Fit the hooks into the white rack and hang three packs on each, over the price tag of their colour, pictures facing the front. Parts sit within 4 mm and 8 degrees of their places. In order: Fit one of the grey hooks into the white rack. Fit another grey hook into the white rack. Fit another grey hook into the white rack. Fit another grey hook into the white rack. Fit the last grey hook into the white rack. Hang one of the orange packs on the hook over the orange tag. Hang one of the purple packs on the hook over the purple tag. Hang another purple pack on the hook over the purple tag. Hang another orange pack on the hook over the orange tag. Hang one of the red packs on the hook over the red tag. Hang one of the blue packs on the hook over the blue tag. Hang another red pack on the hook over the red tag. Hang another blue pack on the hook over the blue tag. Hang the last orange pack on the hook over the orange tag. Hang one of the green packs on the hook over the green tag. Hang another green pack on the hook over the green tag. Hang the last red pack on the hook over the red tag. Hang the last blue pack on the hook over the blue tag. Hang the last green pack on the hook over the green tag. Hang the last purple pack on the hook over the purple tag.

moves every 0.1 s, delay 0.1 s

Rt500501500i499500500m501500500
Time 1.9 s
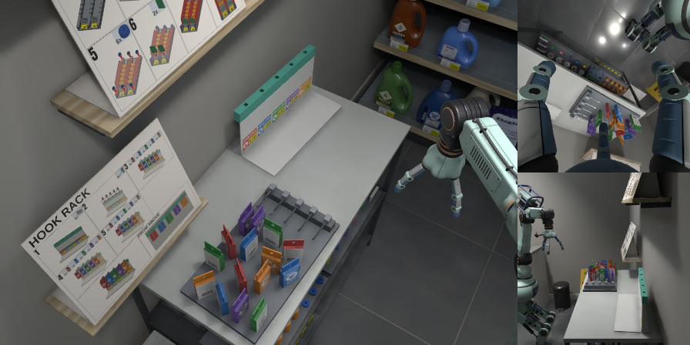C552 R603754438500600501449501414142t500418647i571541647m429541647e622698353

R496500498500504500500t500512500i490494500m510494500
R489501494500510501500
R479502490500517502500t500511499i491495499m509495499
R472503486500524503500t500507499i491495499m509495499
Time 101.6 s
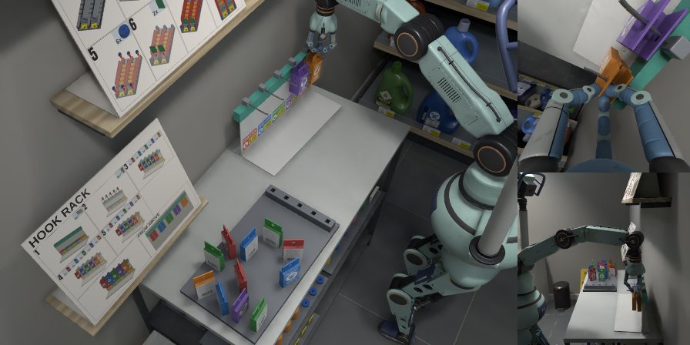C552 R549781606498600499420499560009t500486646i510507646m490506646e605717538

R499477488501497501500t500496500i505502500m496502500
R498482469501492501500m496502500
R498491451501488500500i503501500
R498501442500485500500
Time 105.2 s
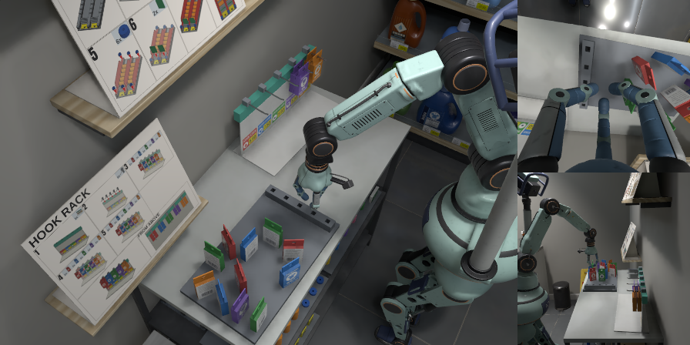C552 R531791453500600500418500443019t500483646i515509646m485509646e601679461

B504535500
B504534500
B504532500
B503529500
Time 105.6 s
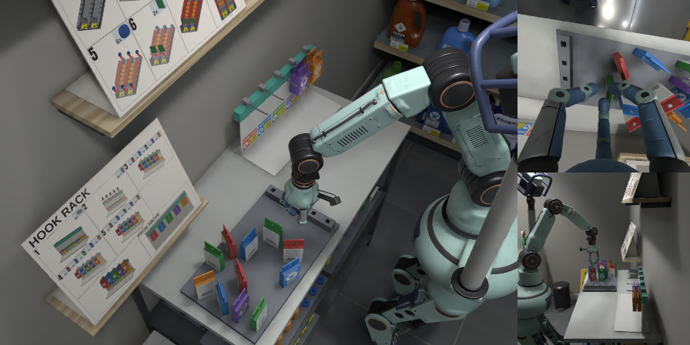C552 R521791441500600500418500443019t500483646i515509646m485509646e592679448

B503524500
B502519501
B501513501
B501507500
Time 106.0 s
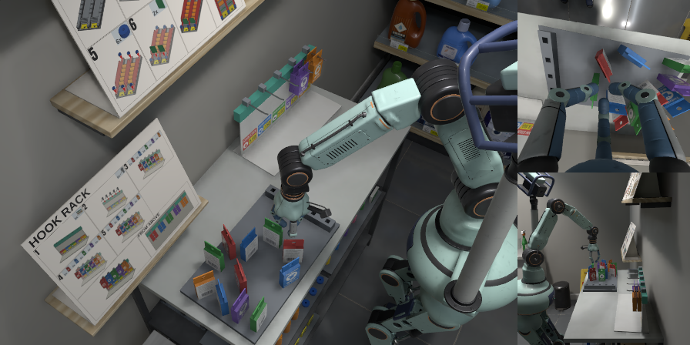C552 R516791434500600500418500443019t500483646i515509646m485509646e587679441

hold
hold
hold
hold
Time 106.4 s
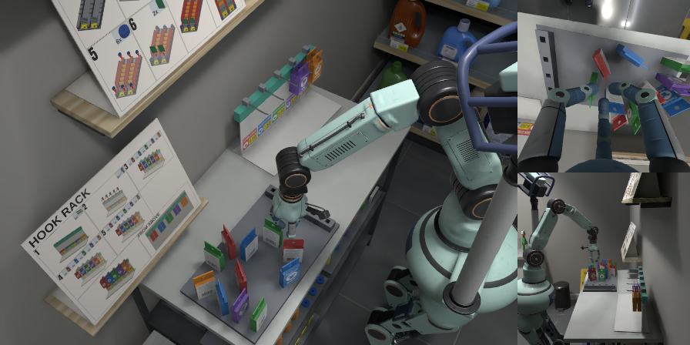C552 R516791434500600500418500443019t500483646i515509646m485509646e587679441

hold
hold
hold
R500508500
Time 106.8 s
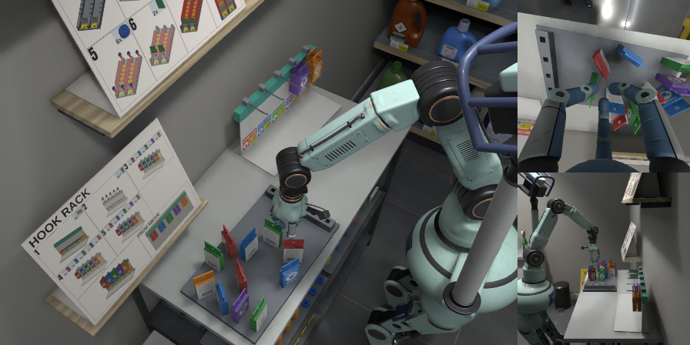C552 R516791434500600500418500443019t500483646i515509646m485509646e587679441

R500517500
R500519501
R500516501
R500510500
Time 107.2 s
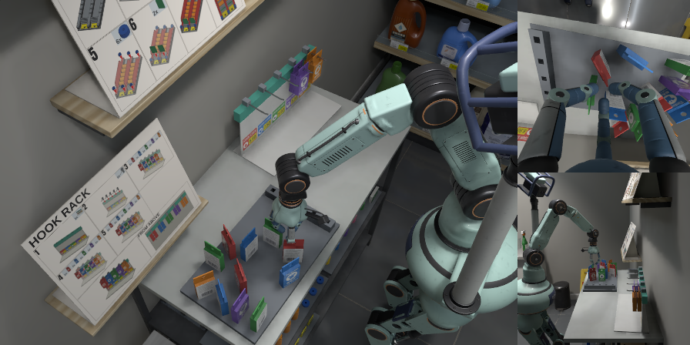C552 R516798434500600500418500443019t500483646i515509646m485509646e583681441

hold
hold
hold
R499507500
R499514501
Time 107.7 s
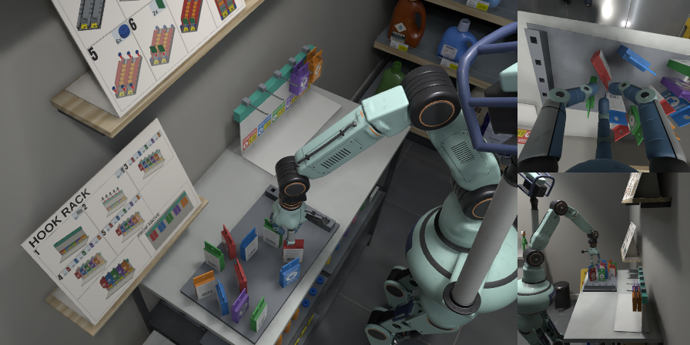C552 R516799434500600500418500443019t500483646i515509646m485509646e582682441

R499516501
R500514500t500504500i496498500m504498500
R500508500
R500503500t500504500i496498500m504498500
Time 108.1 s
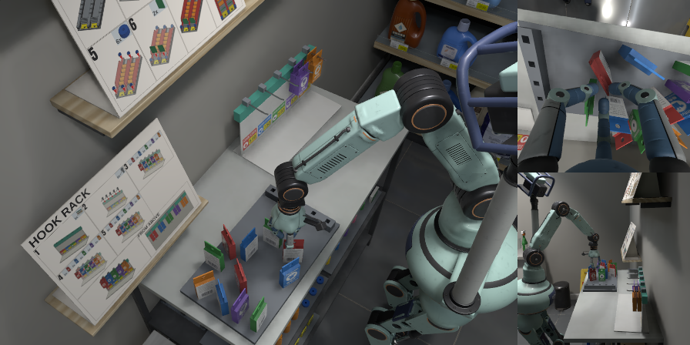C552 R516806434500600500418500443015t500484646i514508647m487508646e579684441

Rt500504500i496497500m504497500
Rt500504500i496497500m504497500
Rt500504500i496497500m504497500
Rt500504501i500500499m500501500
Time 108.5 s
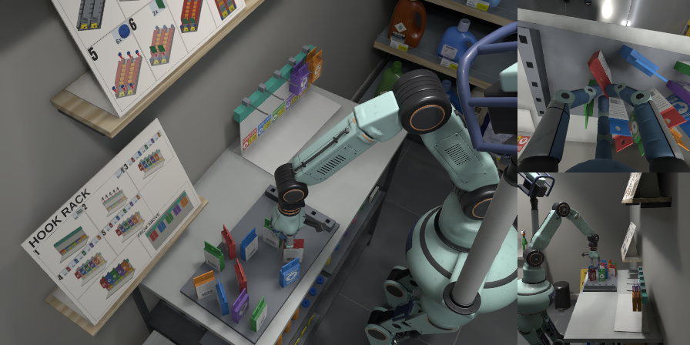C552 R515806434500600500418500443006t500489646i510505647m490505647e579684441

Rt500505497i491495495m508496495
Rt500517489i476486482m523488483
Rt500526480i464479467m534481468
R500498500t500528478i462478461m535482466
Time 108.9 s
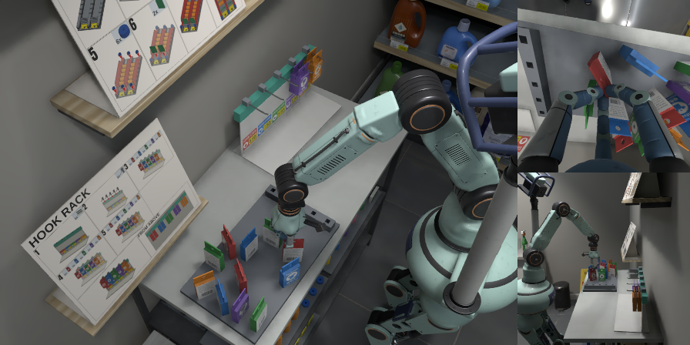C552 R515806434500600500418500443000t500493645i508505646m494502644e579684441

R500488500t500528478i464478462m534482465
R501475501i464478463
R503461505
R506454513500501500500
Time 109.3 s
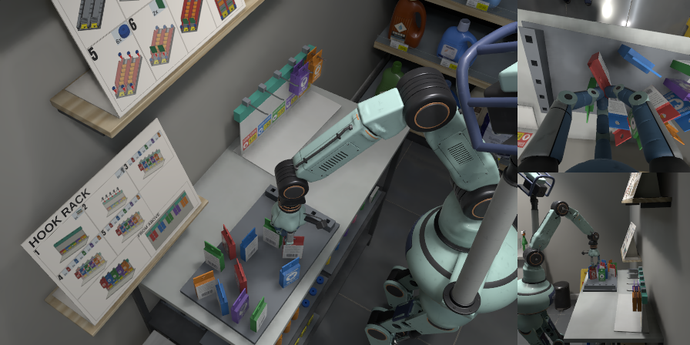C552 R516799434500600500418500443000t500493644i507505646m494501644e585680441

R509461531500508500500
R511476548500516500500
R507487552499525499500
R501492551499532499500
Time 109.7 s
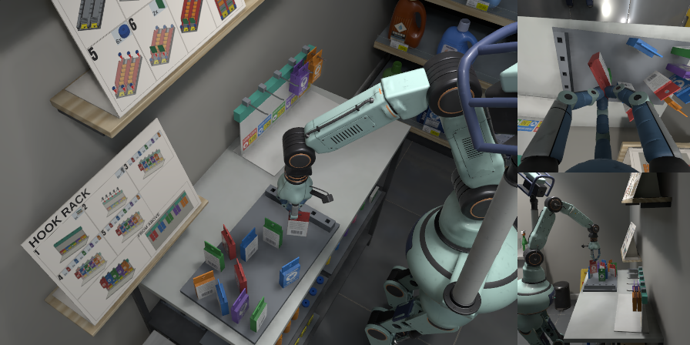C552 R520784449499600499409499458000t500493644i507505646m494501644e594675447

R498494547500534499500
R497495545500535499500
R497495545500535499500
R497495546500535500500
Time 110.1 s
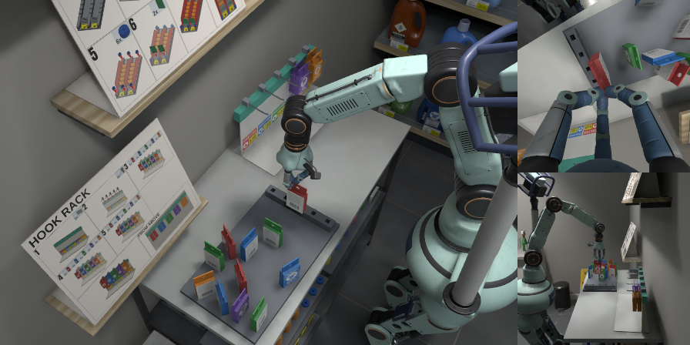C552 R519782470500600498400500509000t500493644i507505646m494501644e593676454

R497495545500534500500
R497494544500534500500
R497494544500534500500
R497495544500534500500
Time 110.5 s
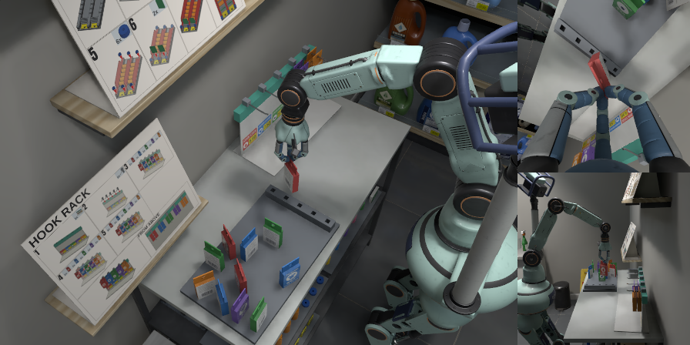C552 R518779490499600497418501558000t500493644i507505646m494501644e591679461

R497495545500535500500
R496495545500535501500
R496495545500534501500
R496495545500534501500
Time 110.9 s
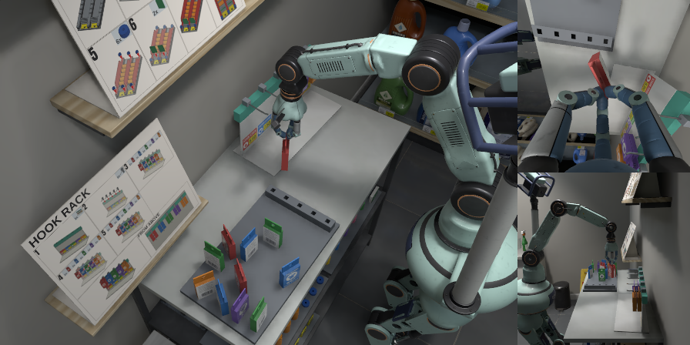C552 R517777510497600497459501591000t500493644i507505646m494501644e588683470

R495497543500531500500
R492499540501527500500
R488504530501517500500
R487507519501508501500
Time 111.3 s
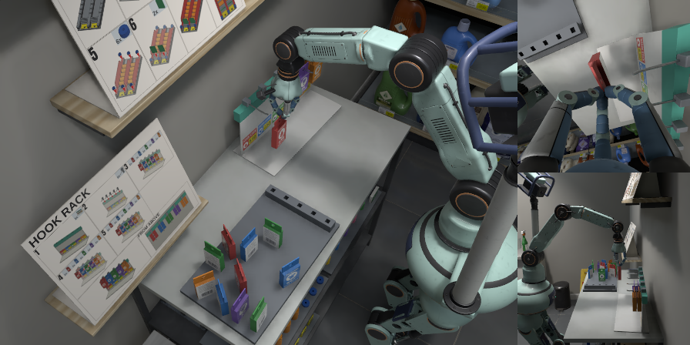C552 R514776528496600499501501600000t500493644i507505646m494501644e583691478

R491505509
hold
hold
hold
